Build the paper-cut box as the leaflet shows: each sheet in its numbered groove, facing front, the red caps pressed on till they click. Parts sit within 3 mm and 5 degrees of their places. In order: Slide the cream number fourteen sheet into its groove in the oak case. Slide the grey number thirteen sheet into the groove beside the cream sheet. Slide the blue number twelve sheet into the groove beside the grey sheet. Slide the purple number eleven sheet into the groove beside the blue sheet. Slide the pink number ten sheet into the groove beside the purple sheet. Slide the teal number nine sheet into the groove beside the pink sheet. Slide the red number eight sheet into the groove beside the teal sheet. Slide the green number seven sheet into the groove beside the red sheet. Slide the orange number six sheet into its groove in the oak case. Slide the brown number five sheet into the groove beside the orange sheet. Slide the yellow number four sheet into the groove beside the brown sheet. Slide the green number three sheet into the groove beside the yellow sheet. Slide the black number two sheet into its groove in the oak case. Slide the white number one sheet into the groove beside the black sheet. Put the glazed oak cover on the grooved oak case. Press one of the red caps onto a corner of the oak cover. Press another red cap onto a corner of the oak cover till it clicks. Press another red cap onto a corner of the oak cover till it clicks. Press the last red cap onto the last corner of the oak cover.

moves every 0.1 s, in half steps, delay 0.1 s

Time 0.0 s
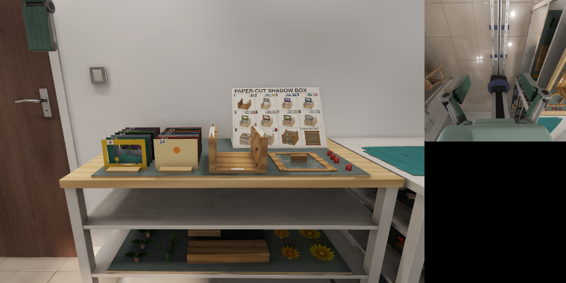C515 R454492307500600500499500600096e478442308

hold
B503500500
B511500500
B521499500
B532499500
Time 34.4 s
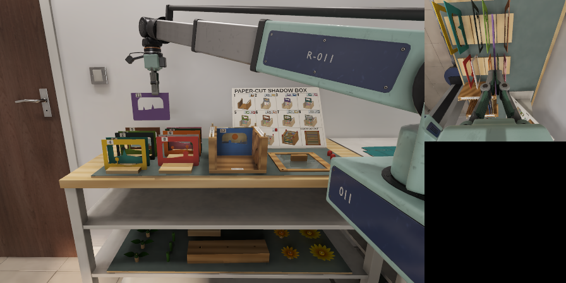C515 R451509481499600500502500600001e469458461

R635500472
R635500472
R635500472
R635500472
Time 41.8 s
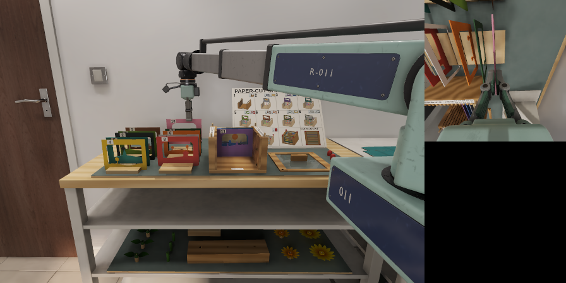C515 R477533493500600500502500600001e490479472

R512372493
R535386480
R560406464
R587438448
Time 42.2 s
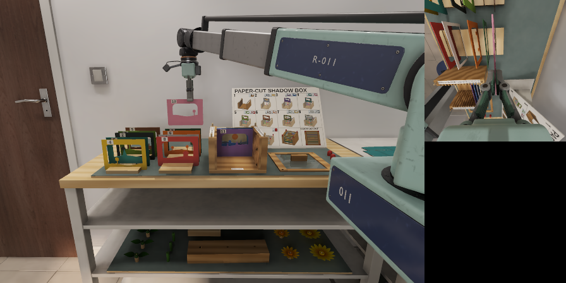C515 R480515492500600500502500600001e491465471

R602466439
R610488433
R611498432
R613500430
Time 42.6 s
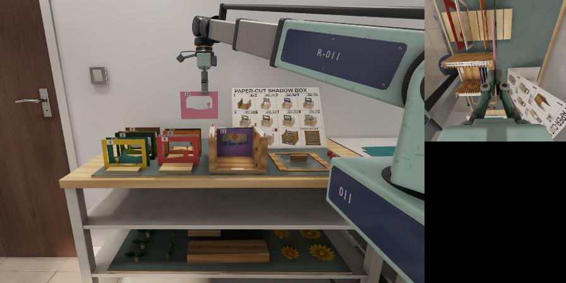C515 R497509481500600500502500600001e506459461

R613500430
R614500432
R610502433
R598514440
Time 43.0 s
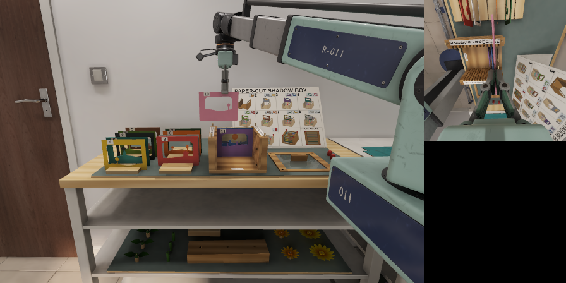C515 R518509468499600500502500600001e528460446

R581524451
R550526469
R525518486
R508510497
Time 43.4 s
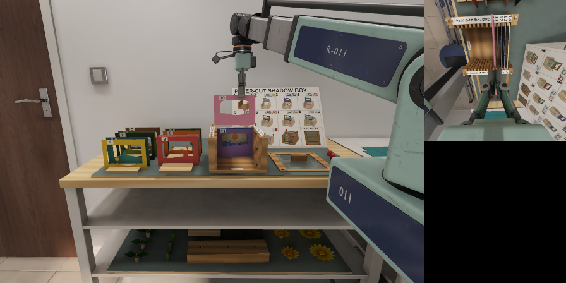C515 R528512462500600500502500600001e536462440

hold
hold
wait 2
R499506498
R499514498
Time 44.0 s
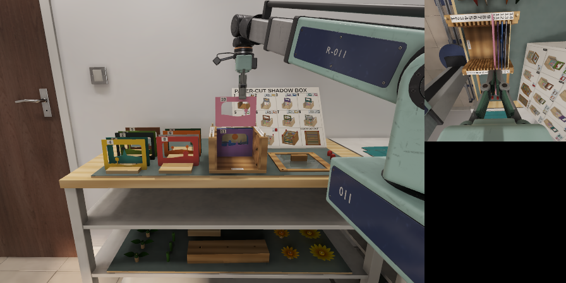C515 R529513462500600500502500600001e537464439

R499526498
R500540500
R500564500
R500588500
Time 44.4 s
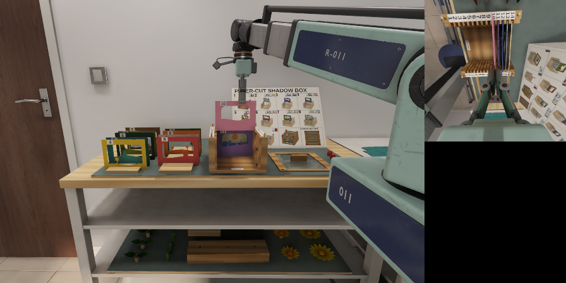C515 R529518462500600500502500600001e537467439

R500604500
R500606500
R500586500
R500562500
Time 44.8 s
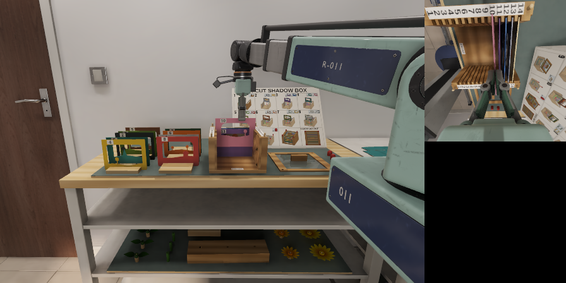C515 R529535462500600500502500600001e537480439

R500534500
R500516500500500500515
hold
hold
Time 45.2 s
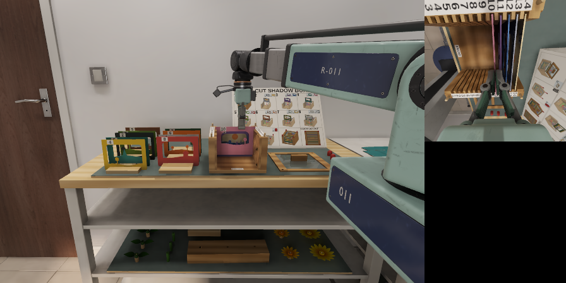C515 R529541462500600500502500600006e537487439

hold
hold
hold
R490472497
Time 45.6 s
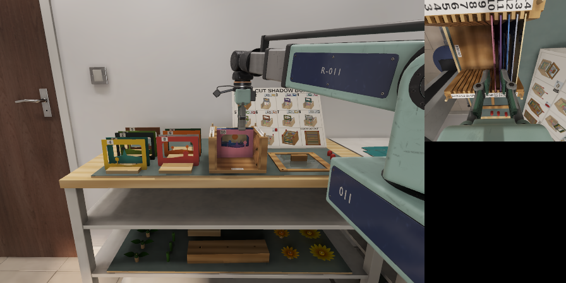C515 R529541462500600500502500600021e537487439

R474448495
R437444490
R405462488
R381484486
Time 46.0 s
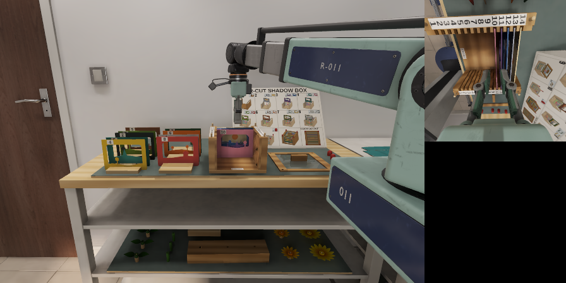C515 R520533461500600500502500600021e530481438

R371494483
R368498483
R367500481
R367500481
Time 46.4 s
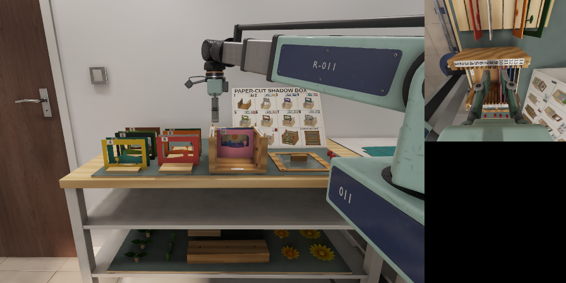C515 R499532458500600500502500600021e511480437

R367500481
R368500483
R367500484
R367500484
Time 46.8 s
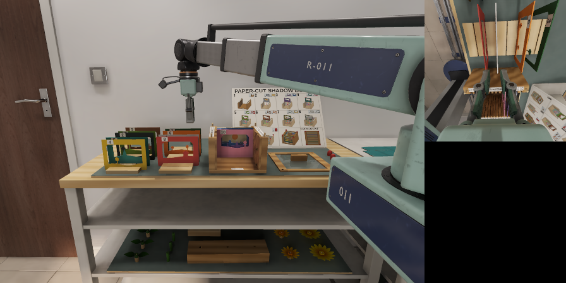C515 R479532455500600500502500600021e496480436

R368500483
R368500483
R367500481
R367500481
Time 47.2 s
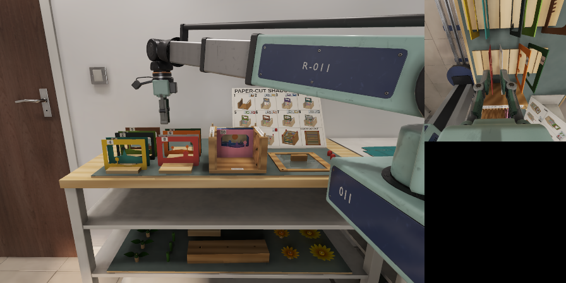C515 R457533453500600500502500600021e476479435

R370504482
R391522486
R413540489
R448540492
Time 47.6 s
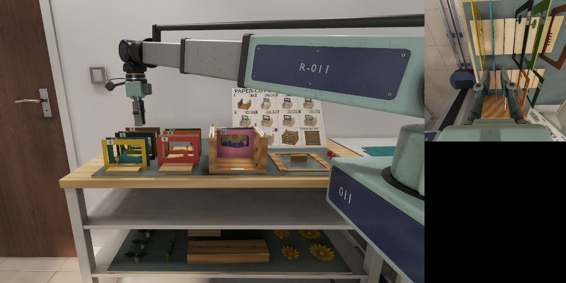C515 R436534450500600500502500600021e456480433

R475526497
R493510498
R500504500
hold
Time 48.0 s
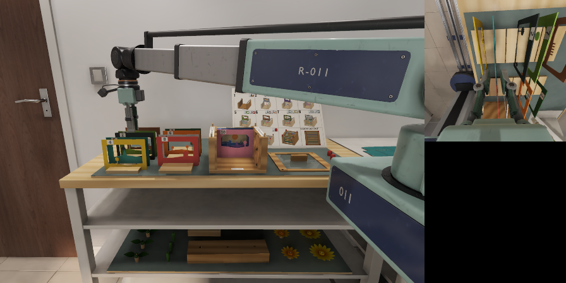C515 R431539449500600500502500600021e450485433

hold
hold
R498516501
R496530501
R496542501
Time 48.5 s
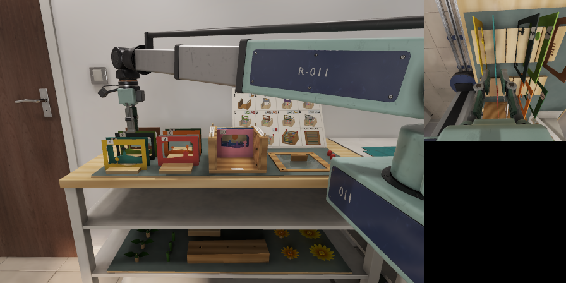C515 R431539449500600500502500600021e450485433

R497542500
R500528500
R500514500
hold
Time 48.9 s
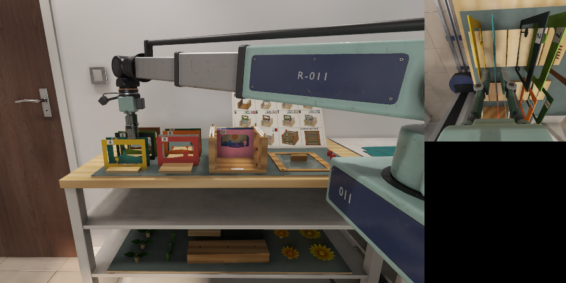C515 R431546449500600500502500600021e450491433

R500502500500500500479
hold
hold
hold
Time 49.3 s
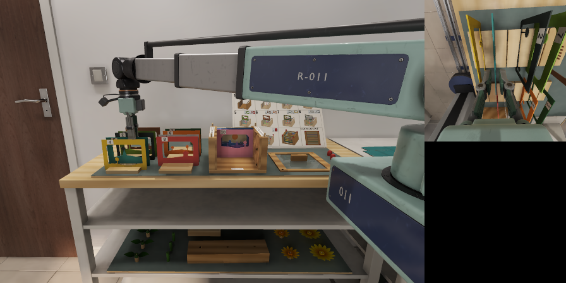C515 R431546449500600500502500600001e450491433

R500494500
R500466500
R500432500
R500400500
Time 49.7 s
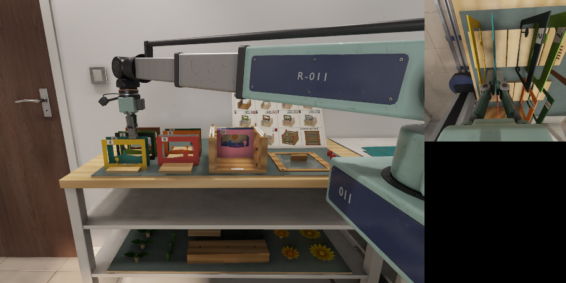C515 R431545449500600500502500600001e450490433

R501378502
R507370502
R518370501
R548388503
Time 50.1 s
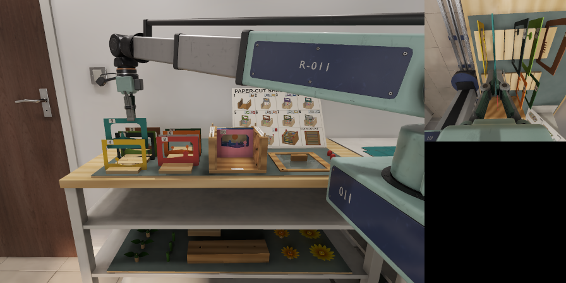C515 R431524450500600500502500600001e450469433

R579410507
R610444511
R625470512
R633490511
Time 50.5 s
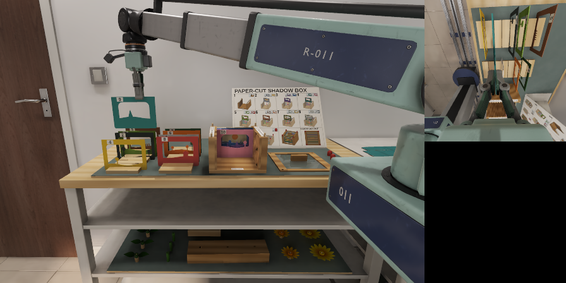C515 R445509451500600500502500600001e465459434

R634498513
R635500515
R637500513
R637500513
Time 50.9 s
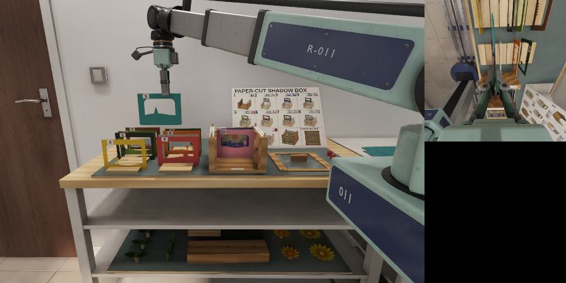C515 R465509453499600500502500600001e480459435

R635500512
R634500513
R634500513
R637500513
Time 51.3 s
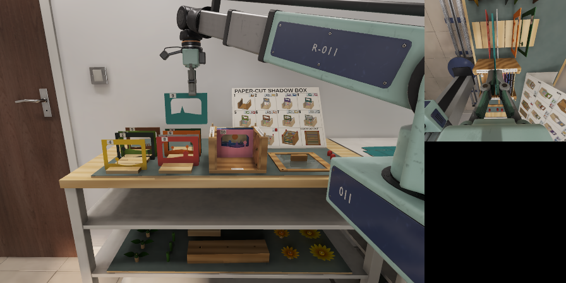C515 R487509455499600500502500600001e501459435

R637500513
R637500513
R633502511
R617514511
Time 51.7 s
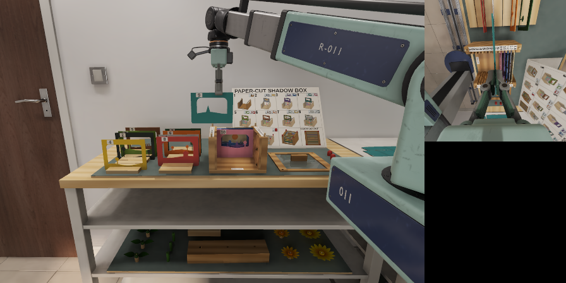C515 R513509457499600500502500600001e526460436

R597526508
R560526506
R531518504
hold
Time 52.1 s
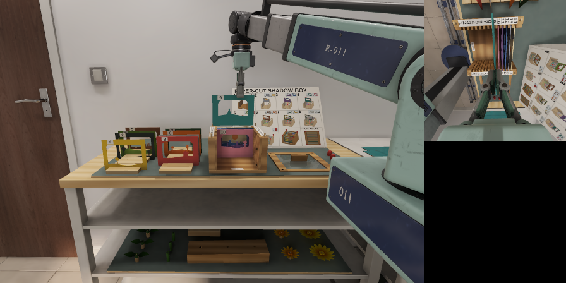C515 R528512459500600500502500600001e536463437

R503504500
R500502500
hold
hold
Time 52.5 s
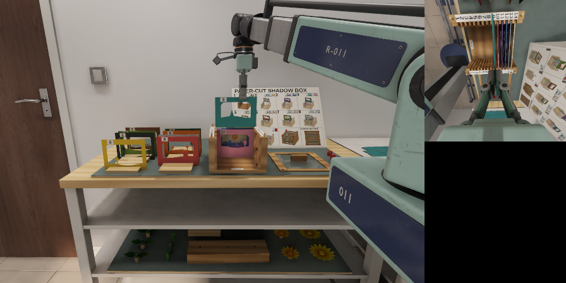C515 R529513459500600500502500600001e537464437

R499506498
R499514498
R499526498
R500540500
R500564500
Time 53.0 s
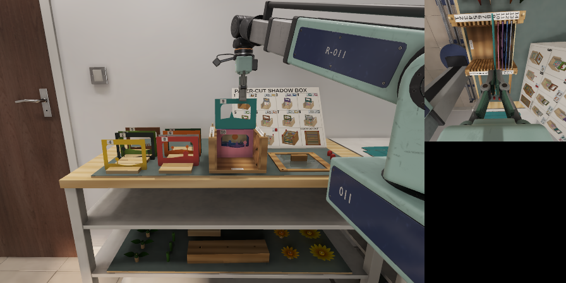C515 R529516459500600500502500600001e537467436

R500588500
R500602500
R502606499
R502586499
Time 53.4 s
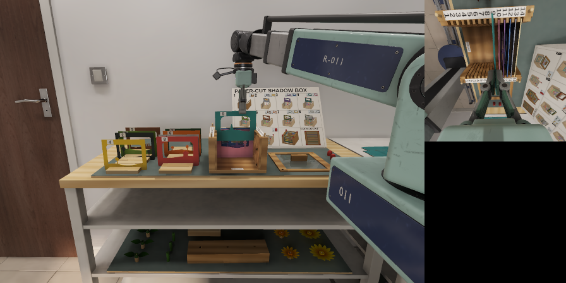C515 R529528459500600500502500600001e537476436

R502562499
R500536500
R500518500500500500515
hold
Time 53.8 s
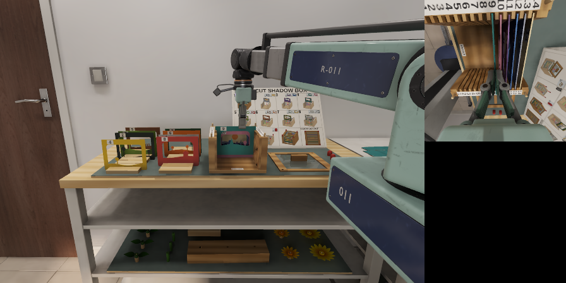C515 R529541459500600500502500600001e537487436

hold
hold
hold
hold
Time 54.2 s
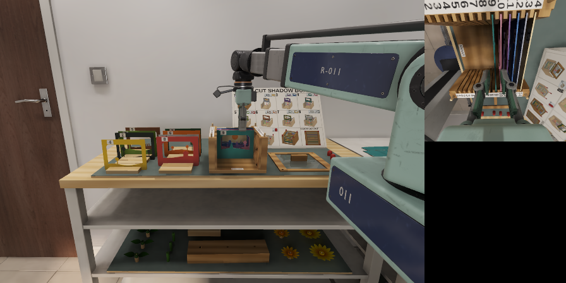C515 R529541459500600500502500600021e537487436

R488470497
R472446494
R437444488
R405462482
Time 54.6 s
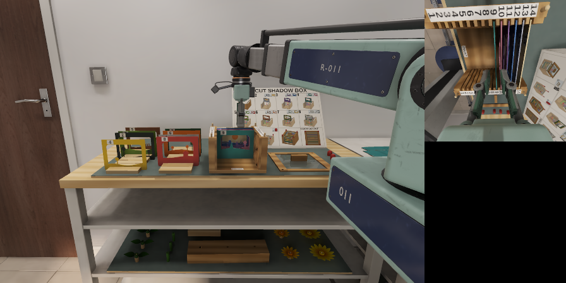C515 R525535458500600500502500600021e534482435

R380484476
R371494473
R368498473
R366500474
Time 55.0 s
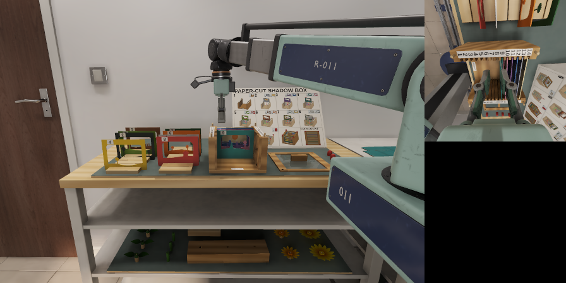C515 R504533454500600500502500600021e516480432

R366500474
R371504473
R389522477
R414540483
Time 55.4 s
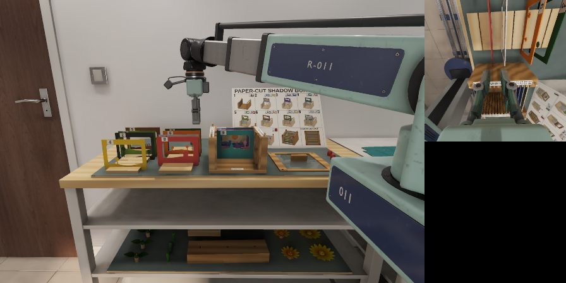C515 R483533450501600500502500600021e497480430

R449540489
R475526494
hold
R498504501
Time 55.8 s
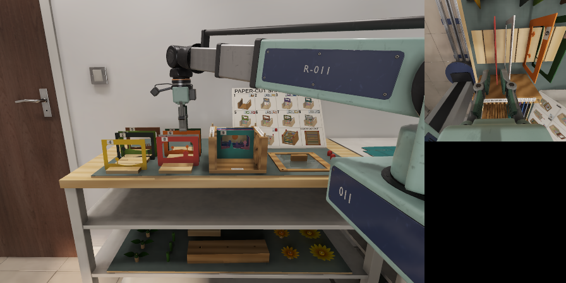C515 R476538448500600500502500600021e492485429

hold
R501502502
hold
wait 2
R500514500
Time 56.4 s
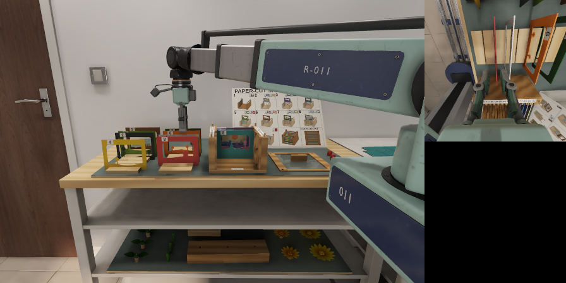C515 R476539448500600500502500600021e492485429

R500530500
R500540500
R500540500
R500528500
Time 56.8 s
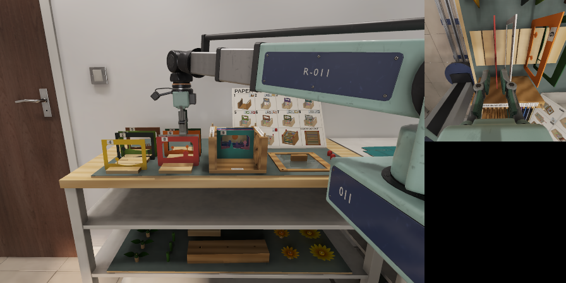C515 R476544448500600500502500600021e492490429

R500516500
hold
R500500500500500500479
R500500500
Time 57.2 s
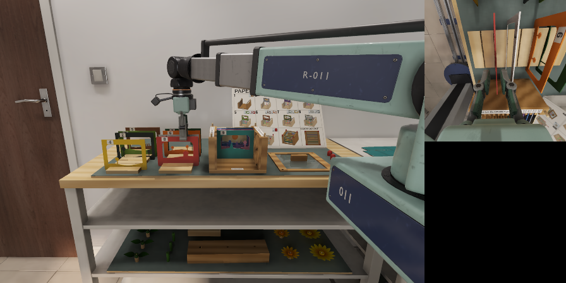C515 R476546448500600500502500600021e492492429

hold
hold
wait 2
R500494500
R500466500
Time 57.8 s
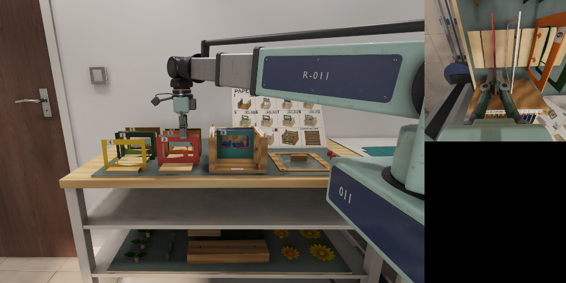C515 R476546448500600500502500600001e492491429

R500432500
R500398500
R500380500
R508370501
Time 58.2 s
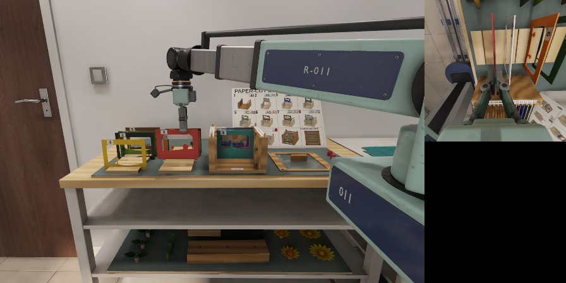C515 R476537448500600500502500600001e492484429

R520370503
R550386507
R580410512
R609444514
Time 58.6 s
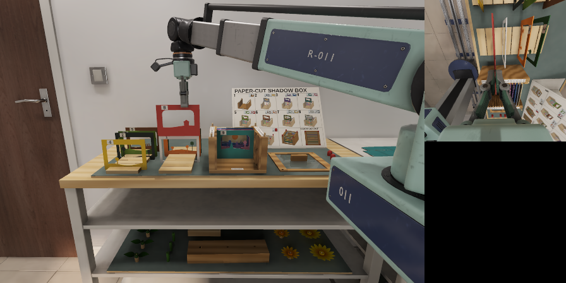C515 R479516449500600500502500600001e494465430

R627472518
R633492519
R636498519
R636500519
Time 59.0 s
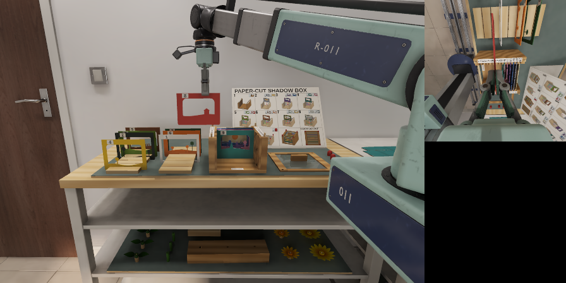C515 R501509452499600500502500600001e516460432

R633502519
R619514517
R599526514
R563526510
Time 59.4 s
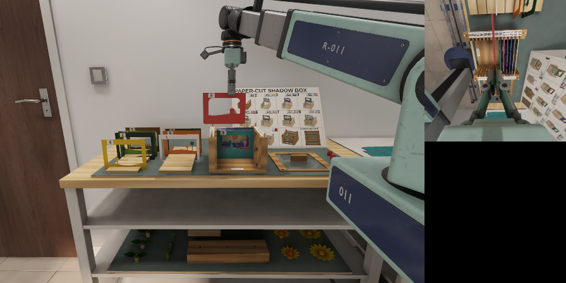C515 R523510455499600500502501600001e534462433

R532518506
hold
R503504500
R500502500
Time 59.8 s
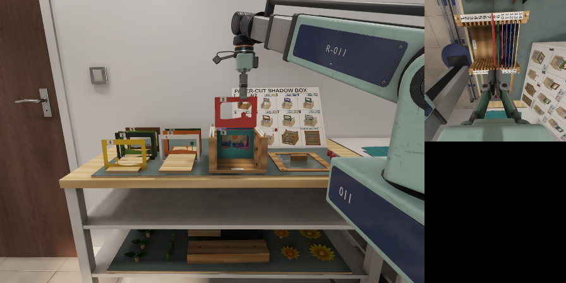C515 R529513456500600500502500600001e537464434

hold
hold
R499506498
R500514500
R500526500
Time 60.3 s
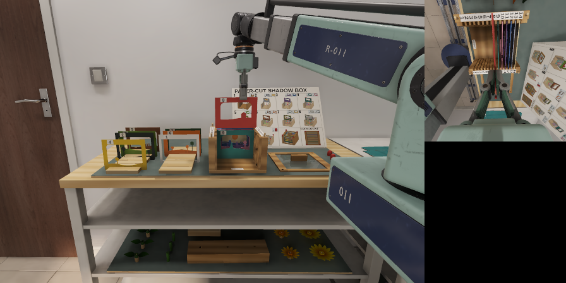C515 R529513456500600500502500600001e537464434

R500540500
R500564500
R500588500
R499604498
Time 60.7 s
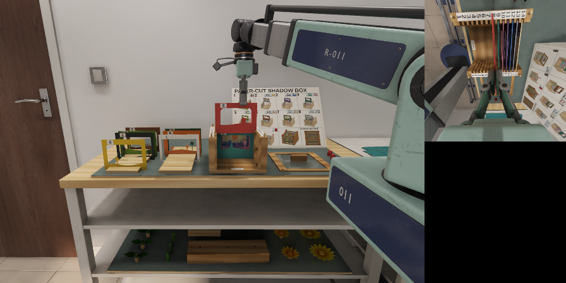C515 R529521456500600500502500600001e537473433

R499606498
R500586497
R502562499
R502536499
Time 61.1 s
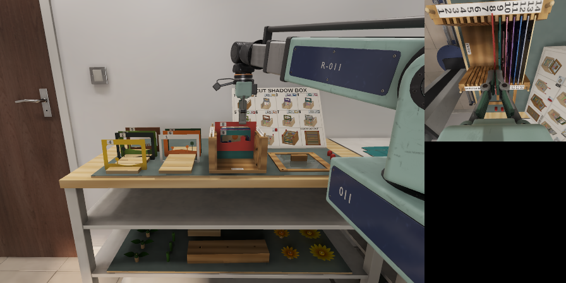C515 R529538456500600500502500600001e537485433

R500518500500500500515
hold
hold
hold
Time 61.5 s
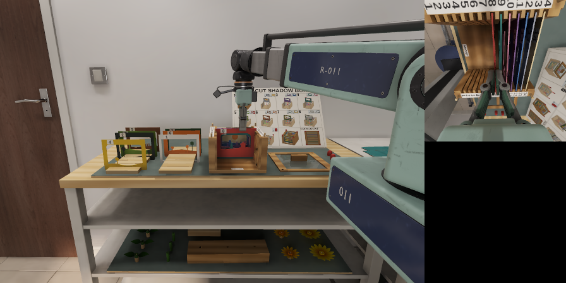C515 R529541456500600500502500600013e537487433

hold
hold
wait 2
R490470503
R474446505
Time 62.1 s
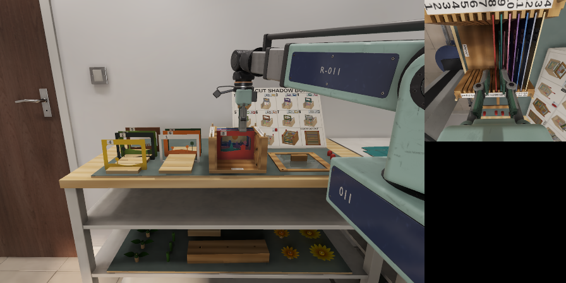C515 R529541456500600500502500600021e537487433

R437444513
R405462520
R381484526
R372494528
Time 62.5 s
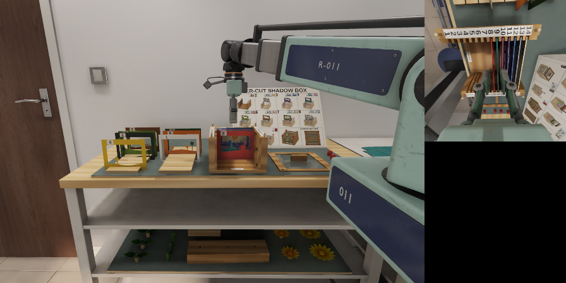C515 R515533459500600500502500600021e525480436

R370498527
R368500529
R367500527
R367500527
